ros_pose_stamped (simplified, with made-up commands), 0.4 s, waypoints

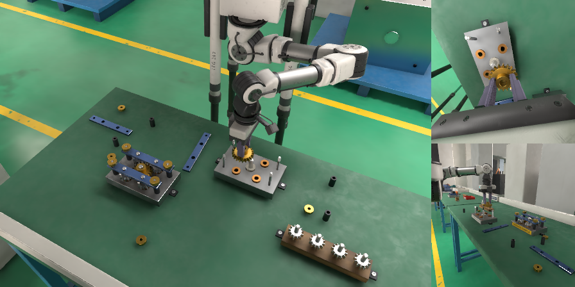R 620 99 135, 1 0 -100, 99 -16 1, 29. Base. Camera 1297 241 887, -65 -22 -73, -31 95 -1
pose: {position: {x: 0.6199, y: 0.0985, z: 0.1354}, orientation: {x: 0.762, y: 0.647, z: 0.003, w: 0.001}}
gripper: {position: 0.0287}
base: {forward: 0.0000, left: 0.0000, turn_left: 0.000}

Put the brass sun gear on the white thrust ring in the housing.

pose: {position: {x: 0.6012, y: 0.1229, z: 0.1108}, orientation: {x: 0.762, y: 0.647, z: 0.002, w: 0.000}}
gripper: {position: 0.0188}
